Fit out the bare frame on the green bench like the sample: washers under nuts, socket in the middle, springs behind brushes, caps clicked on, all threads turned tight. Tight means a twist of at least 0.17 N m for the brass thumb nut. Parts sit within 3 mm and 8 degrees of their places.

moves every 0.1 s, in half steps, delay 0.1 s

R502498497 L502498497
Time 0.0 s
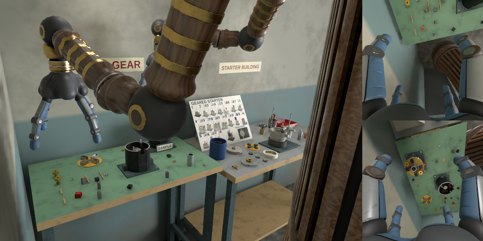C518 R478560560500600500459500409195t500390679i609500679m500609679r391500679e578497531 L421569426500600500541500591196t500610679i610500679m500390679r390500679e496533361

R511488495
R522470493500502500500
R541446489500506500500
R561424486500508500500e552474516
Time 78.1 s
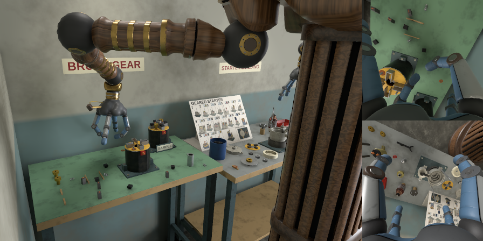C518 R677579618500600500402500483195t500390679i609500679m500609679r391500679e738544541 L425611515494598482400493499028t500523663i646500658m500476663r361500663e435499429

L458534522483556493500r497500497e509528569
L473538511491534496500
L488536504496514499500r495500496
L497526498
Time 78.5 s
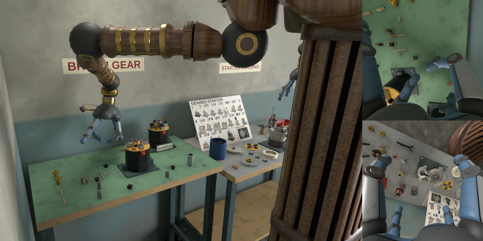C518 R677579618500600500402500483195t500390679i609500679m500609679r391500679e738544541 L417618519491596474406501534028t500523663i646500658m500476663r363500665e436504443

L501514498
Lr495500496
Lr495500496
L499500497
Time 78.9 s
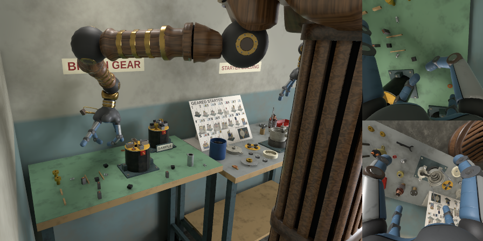C518 R677579618500600500402500483195t500390679i609500679m500609679r391500679e738544541 L417621520491596474406500535028t500523663i646500658m500476663r357500661e436507445

hold
L499502497r498500498
L499518497
L501538496
L501552498r497500497e505532513
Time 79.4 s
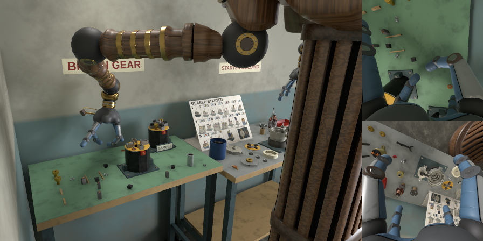C518 R677579618500600500402500483195t500390679i609500679m500609679r391500679e738544541 L417623520490596474406500535028t500523663i646500658m500476663r356500660e436508445

L501556498e506532519
L499542497
L499524497
L501510491
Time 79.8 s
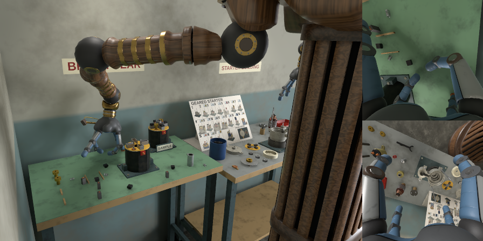C518 R677579618500600500402500483195t500390679i609500679m500609679r391500679e738544541 L417634520491596474406500535028t500523663i646500658m500476663r357500660e437514448

L502504482
L501502474
L501500467
L500500464
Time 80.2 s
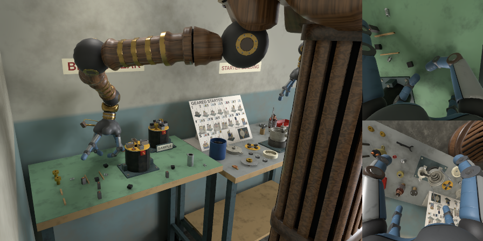C518 R677579618500600500402500483195t500390679i609500679m500609679r391500679e738544541 L417635517491596475406500535028t500523663i646500658m500476663r355500658e437515444

L501498467r498501498
L501486477r498501497
L502476489
L501478498r496500496e499484504
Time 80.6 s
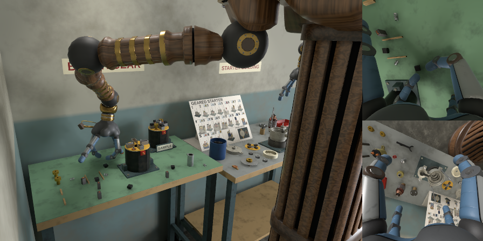C518 R677579618500600500402500483195t500390679i609500679m500609679r391500679e738544541 L417634511491596475406500535028t500523663i646500658m500476663r356500659e436513439

L500486500e500488510
L501492498r495499495
Lr496499496
hold
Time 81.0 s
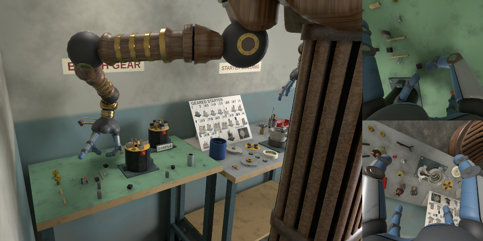C518 R677579618500600500402500483195t500390679i609500679m500609679r391500679e738544541 L417630511490596474406500535028t500523663i646500658m500476663r356500659e436510439

hold
L499478497
L502456504
L511448530507504497500
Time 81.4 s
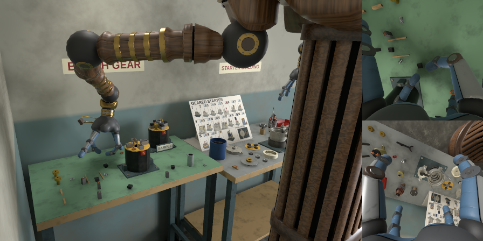C518 R677579618500600500402500483195t500390679i609500679m500609679r391500679e738544541 L417627511490596474406500535028t500523663i646500658m500476663r356500659e435510438

L523456562513506495500e501486523
L534478589518508491500e505506532
L540504605525510488500e506532533
L540522605527512489500e508546537
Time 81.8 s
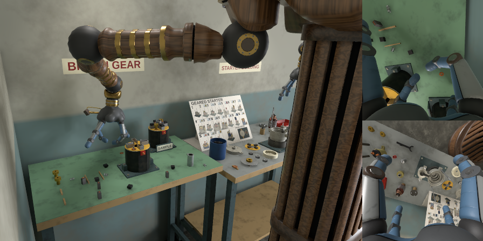C518 R677579618500600500402500483195t500390679i609500679m500609679r391500679e738544541 L423621527494599485408501539028t500523663i646500658m500476663r356500659e436507441

L533530590523510491500e510546531
L523534559516506494500e510542528
L511534530
L503526509
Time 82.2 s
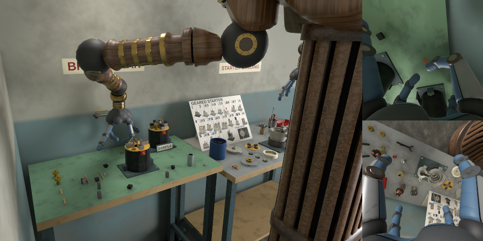C518 R677579618500600500402500483195t500390679i609500679m500609679r391500679e738544541 L430627544500600498411501545028t500523663i646500658m500476663r356500659e438515448

L501518498503500499500
hold
hold
hold
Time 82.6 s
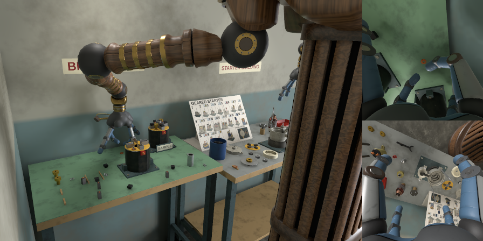C518 R677579618500600500402500483195t500390679i609500679m500609679r391500679e738544541 L430631545500600500411500545028t500523663i646500658m500476663r356500659e438519449

L498516499
L497536501502500501500
L497550501
L494554501e511532520
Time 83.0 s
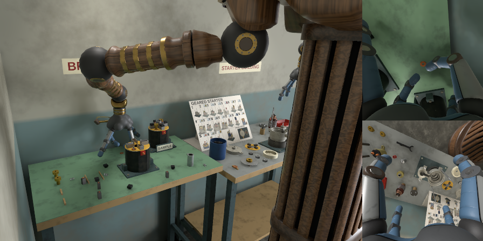C518 R677579618500600500402500483195t500390679i609500679m500609679r391500679e738544541 L430636545500600500411500545028t500523663i646500658m500476663r356500659e439521450

L498542499
L499524497t500497500m500503500r498500498
L499508497t500495500m500505500
Lm500505500
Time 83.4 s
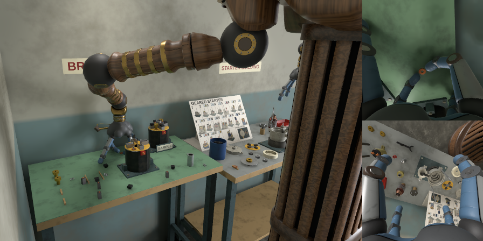C518 R677579618500600500402500483195t500390679i609500679m500609679r391500679e738544541 L429644546500600500411500545025t500522663i646500658m500478663r357500660e440527452

Lt500495500m500505500
Lt500495500m500505500
Lt500495500m500505500
Lt500495500m500505500
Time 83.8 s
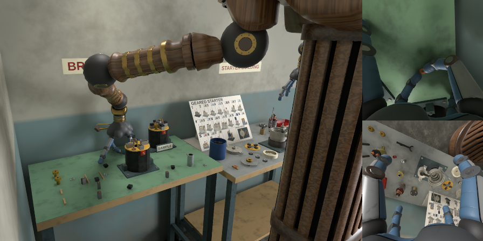C518 R677579618500600500402500483195t500390679i609500679m500609679r391500679e738544541 L429644546500600500411500545013t500516663i646500658m500483663r357500661e440527452

Lt500499499i499500501m500503498r497500498
Lt500497496i494500505m500505495r501500501
Li493500506r505500504
Lt500495497i492500506m500507496r508500506
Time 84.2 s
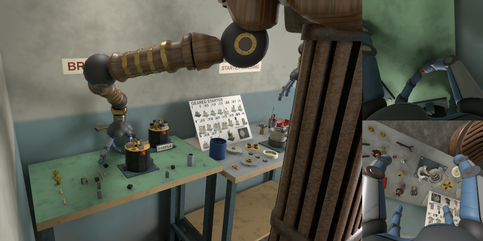C518 R677579618500600500402500483195t500390679i609500679m500609679r391500679e738544541 L429644546500600500411499545013t500516663i643500660m500483663r357500660e440527452

Li492500506m500507497r508500506
Li492500506r508500506
Li492500506r508500506
hold
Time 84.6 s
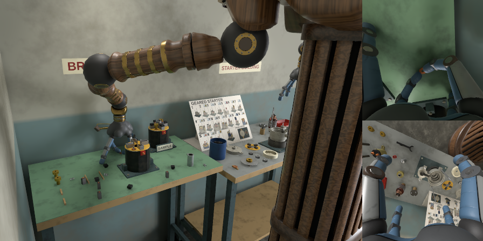C518 R677579618500600500402500483195t500390679i609500679m500609679r391500679e738544541 L429643546500600500411499545013t500515664i637500665m500483664r363500665e440527452

L499502497i492500505
L501494496
L501482496i492500505m500507495
L501458496t500496497i492500505
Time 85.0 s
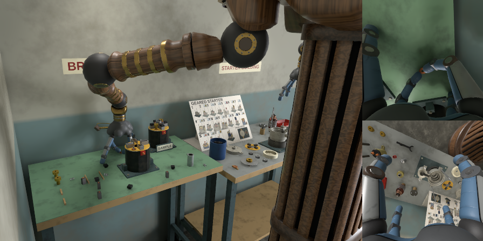C518 R677579618500600500402500483195t500390679i609500679m500609679r391500679e738544541 L429642545500600500411499545013t500515663i632500668m500483664r367500668e440526452

L503432495i492500505r503500502e490458490
L510408490e486440481
L518394484500494500500i495500503e486434478
L523402477497466501500e490442476
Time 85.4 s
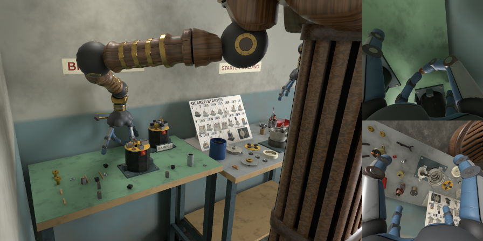C518 R677579618500600500402500483195t500390679i609500679m500609679r391500679e738544541 L431627544499600501410499544013t500515663i624500674m500483664r371500671e438517448

L528420473496438499500e494452481
L529440471494424501500e496460488
L532454471494422501500e497468493
L536462469494420501500e498474492
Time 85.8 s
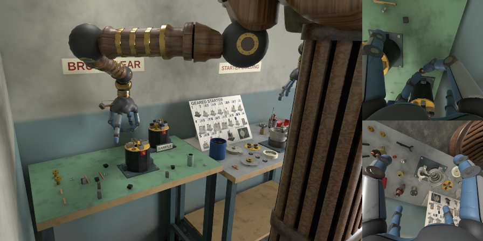C518 R677579618500600500402500483195t500390679i609500679m500609679r391500679e738544541 L437610539498600498400498500013t500515663i622500675m500483664r371500671e436505442

L539470464493418503500e498480492
Re494504505 L543478462495420504500e498480492
L544488460495422507500e499484487
L545494458495420507500e500492490
